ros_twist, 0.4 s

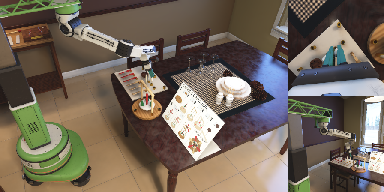R 854 -140 123, 30 -19 -94, -53 -84 0, 12. Base. Camera 30 -1498 1264, 37 67 -65, 88 -48 0

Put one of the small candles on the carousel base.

twist: {linear: {x: -0.071, y: -0.195, z: 0.107}, angular: {x: 0.01, y: -0.01, z: -1.03}}
gripper: {position: 0.000}
cmd_vel: {linear: {x: 0.000, y: 0.000}, angular: {z: 0.000}}
